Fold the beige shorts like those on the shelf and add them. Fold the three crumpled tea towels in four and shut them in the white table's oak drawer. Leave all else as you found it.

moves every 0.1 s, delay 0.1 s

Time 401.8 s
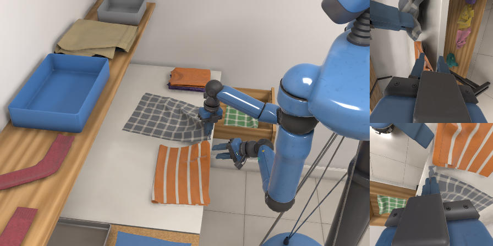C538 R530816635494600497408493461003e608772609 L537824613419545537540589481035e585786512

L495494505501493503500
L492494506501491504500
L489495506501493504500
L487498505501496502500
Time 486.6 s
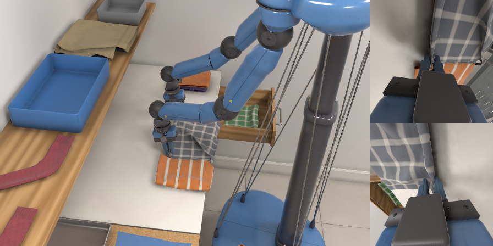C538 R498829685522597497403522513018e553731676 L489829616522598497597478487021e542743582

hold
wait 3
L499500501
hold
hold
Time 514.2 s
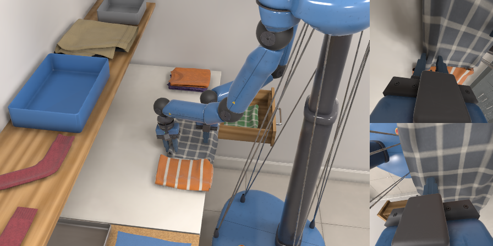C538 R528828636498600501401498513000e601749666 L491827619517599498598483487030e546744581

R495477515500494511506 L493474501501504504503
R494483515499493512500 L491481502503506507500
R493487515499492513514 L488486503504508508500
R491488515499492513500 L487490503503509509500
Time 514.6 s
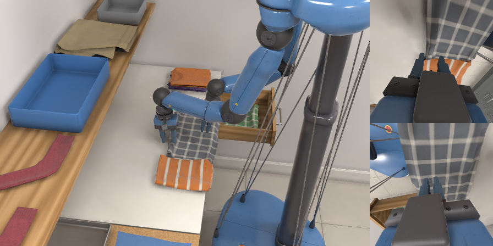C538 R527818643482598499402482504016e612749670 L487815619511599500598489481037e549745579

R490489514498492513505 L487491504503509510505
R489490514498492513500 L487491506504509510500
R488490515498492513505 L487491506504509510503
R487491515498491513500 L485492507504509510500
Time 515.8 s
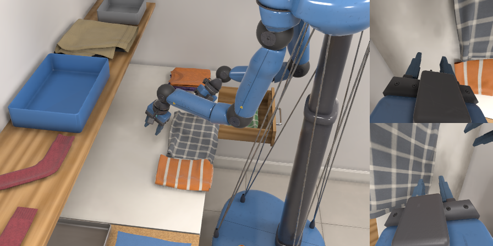C538 R509808663435572476432431475038e624747665 L468807629471593521577536447050e553746576

R498499502500499502503 L498499501
hold
hold
hold
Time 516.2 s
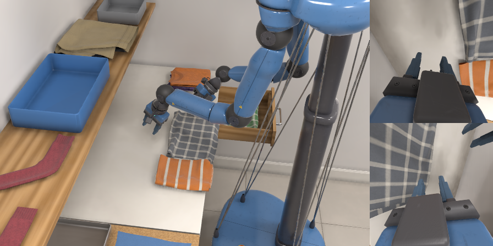C538 R508808664434571475434429474038e624747665 L467806629470593522575537446050e553746576

hold
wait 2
B498503496
B494508490
R500499499 B490514483
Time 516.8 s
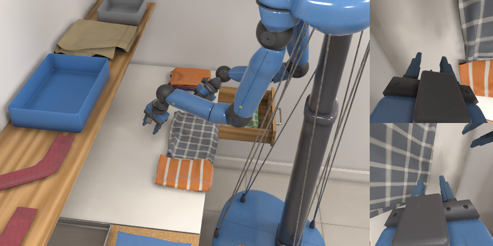C538 R509808664434571475434429475041e624747664 L467807630470593522575537446050e553746576

B486519477
B482524471
B479528465
B477532460
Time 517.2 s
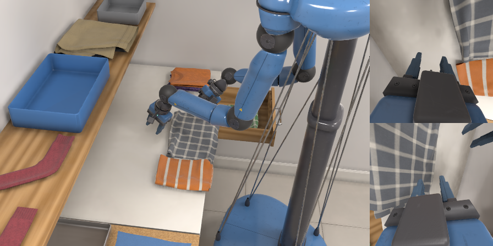C538 R517808660432571480432429480041e633747649 L472807630472593524571537440050e554746568

B475536456
B473539453
B472540451
B471541449
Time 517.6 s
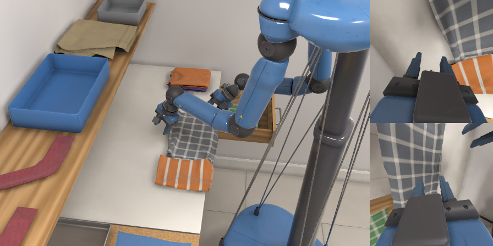C538 R528808655430571489430429489041e641747632 L480806630475593527563537432050e554746560

B471542449
B471543449
B472542450
B473539451
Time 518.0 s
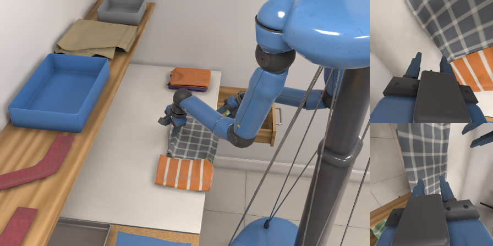C538 R543808643429571501429429501041e651747597 L491806627480593531550537422050e551746544

B474537454
L500500501500501500500 B475534458
L500500501 B478530463
B481526468
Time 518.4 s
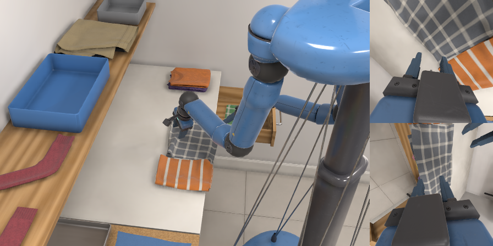C538 R552808634430571510430429509041e654747579 L499806624484593534540537416050e549746536

B485522473
B488516479
B492511486
B495506493
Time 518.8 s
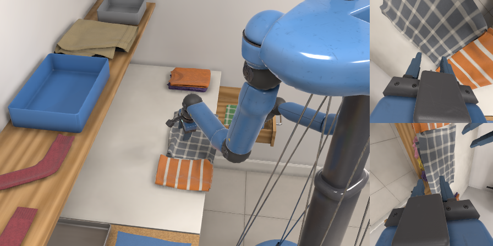C538 R558808626431571516431429516041e654747562 L504806621487593535532537413050e546746529

hold
hold
hold
hold
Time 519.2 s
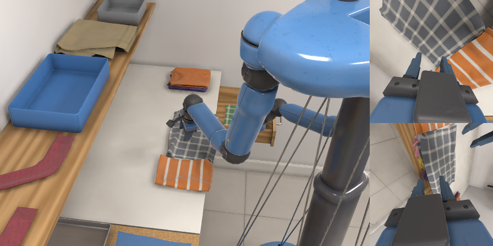C538 R558808626431571517431429516041e654747561 L504806621488593535531537413050e546746528

hold
hold
hold
hold
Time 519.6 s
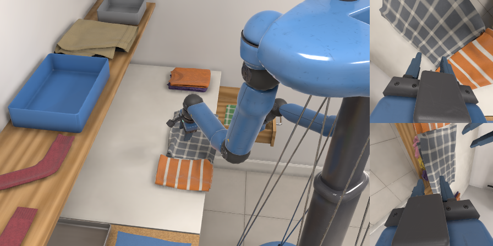C538 R558808626431571517431429516041e654747561 L504806621488593535531537413050e546746528

Re501504499 Le500504500
R500499500e501507499 L500499500e500507500
Re502509499 Le500509500
Re501509499 Le500510500
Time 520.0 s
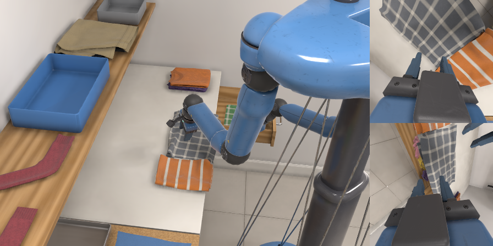C538 R558808626431571516431429516041e654749561 L504806621488593535531537413050e546748528

Re502511498 Le500512500
Re502513498 Le500513500
Re502515498 Le500515501
Re501516499 Le500516501
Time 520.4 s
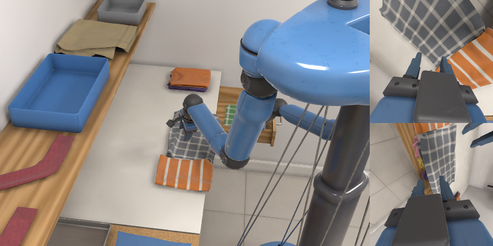C538 R558808626431571517431429516041e655755560 L504806621488593535531537413050e546755528

R500499500e501517499 Le499517502
Re501519499 Le499518502
Re501520499 L500499500e499520503
Re500521500 Le498520503
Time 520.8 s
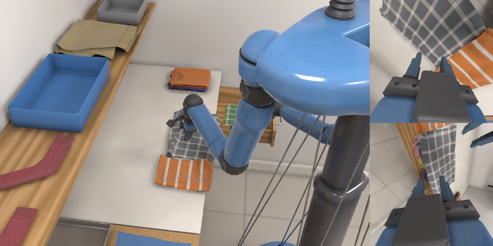C538 R558807626431571517431429516041e656761560 L504806621488593535531537413050e546761528

Re500521500 Le498520504
Re499521501 Le498520504
Re499521501 Le498519505
Re498521502 Le498519505
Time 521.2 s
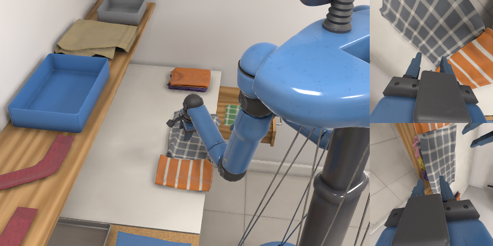C538 R558807626431571517431429516041e656770560 L504806621488593535531537413050e545770530

Re498521502 Le497519505
Re497521502 Le497519506
Re497521503 Le497518507
Re497521503 Le497518507
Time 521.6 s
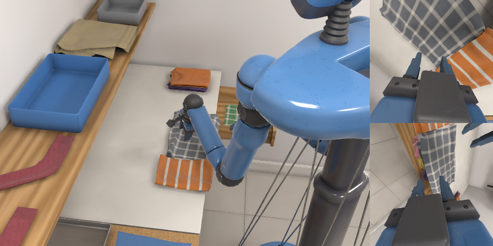C538 R558807626431571517431429516041e655782561 L504806621488593535531537413050e544780533

Re496521504 Le497518507
Re495522504 Le496518507
Re495522505 Le496518508
Re494522505 Le496517508
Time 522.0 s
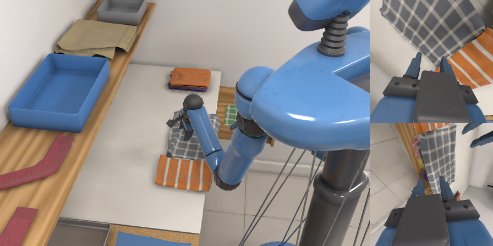C538 R558807626431571517431429516041e653789562 L504806621488593535531537413050e543786535

Re494521505 Le496516508
Re495518505 Le496513507
R500500500e495514504 L500500500e497511506
R500501500e496511503 L500501500e498509505
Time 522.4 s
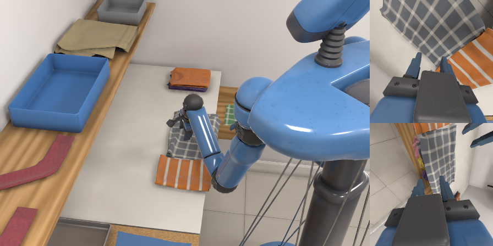C538 R558807626431571517431429516041e650799565 L504806621488593535531537413050e541794539

Re497510503 Le498507504
hold
Re498505502 Le499504502
L500501500
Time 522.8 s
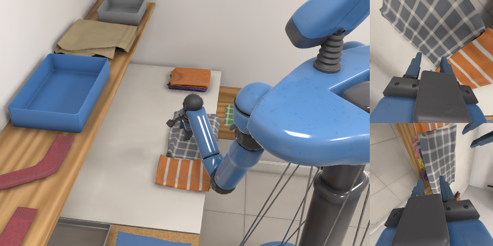C538 R558807626431571517431429516041e649802566 L504806621488593535531537413050e540796540

hold
hold
R500501499
hold
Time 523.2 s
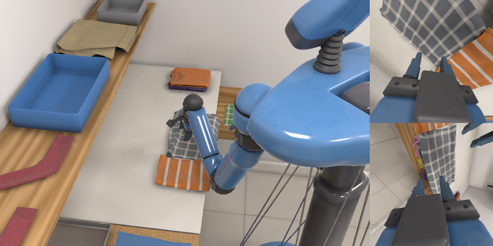C538 R558808626431571517431429516041e649803566 L504806621488593535531537413050e540797541

hold
R500504504500499502500 L499500505499502500503
R500509509500497503503 L496501511497504499507
R500514515501496505500 L494502518495507499500
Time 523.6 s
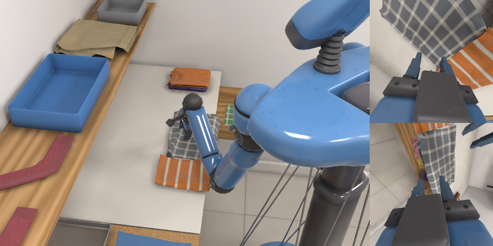C538 R558809627429569515432428515041e649803565 L503807623489594534529535411050e539795543

R500518520501495506505 L492504523493509499511
R500521521501494507500 L491506526492510498500
R500522522501494508500 L490508527492511498505
R501522521501494508500 L490510526492511498500
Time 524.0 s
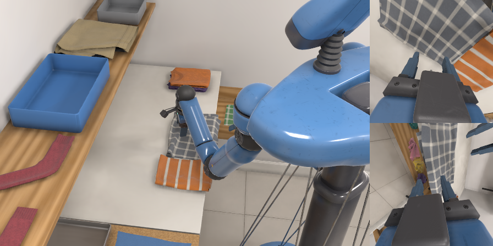C538 R558818636421561509440421508046e647803566 L500809634496597523515524404066e533788556

R500521521502494508506 L491511526491511499503
R496520520501495507500 L491513525491511500500
R491520519500496506503 L491516524491511500500
R487519518500496506500 L491518521492510500500
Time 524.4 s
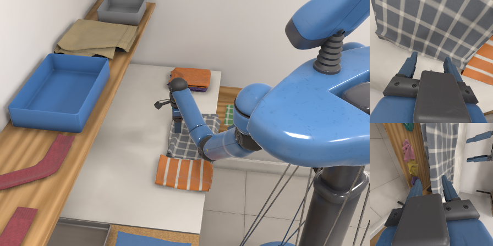C538 R556827645414552503448414503055e642803572 L496815645500600510499510400069e528776569

R486516516501496506500 L492519518493509500503
R489512512501497504500 L494516514494507501500
R492508508500498502500 L496511509496505501500
R496503503500499501500 L499505504
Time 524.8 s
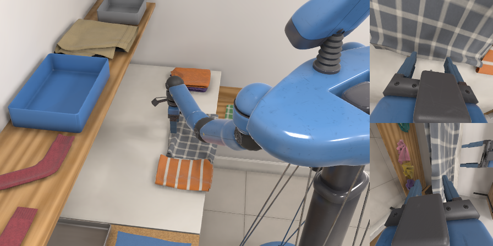C538 R552833651411546500454411500055e639803578 L493822652500600500488500401072e525766577

R499500500 L500501501500501500500
R500500499
hold
hold
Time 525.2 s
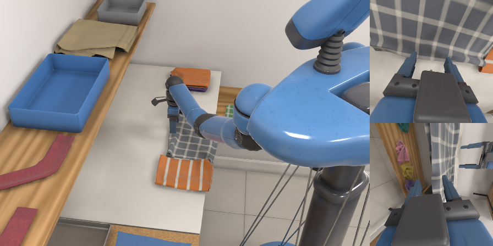C538 R551833651411545499455411499055e638803579 L493823652500600500487500401072e525762579

hold
L500502500
L500505500
L500508501
L500510501
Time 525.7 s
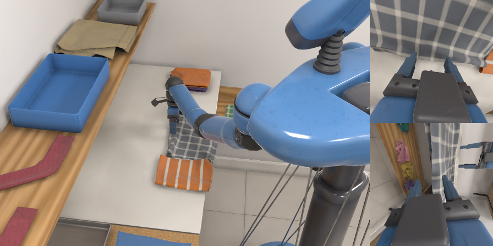C538 R551833651411545499455411499055e638803579 L493824652500600500487500401072e525762579

L501511501
L501511500
L500511500
L500511500
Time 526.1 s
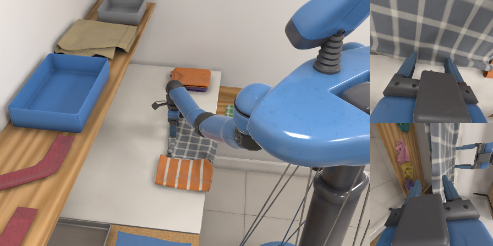C538 R551833651411545499455411499055e638803579 L493829653500600500487500401072e524761580

L500508500
L500505500
L500504500
hold
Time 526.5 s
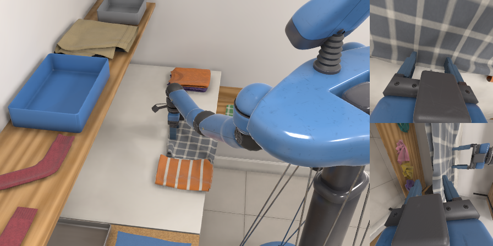C538 R551833651411545499455411499055e638803579 L493832653500600500487500401072e524760580

hold
hold
hold
hold
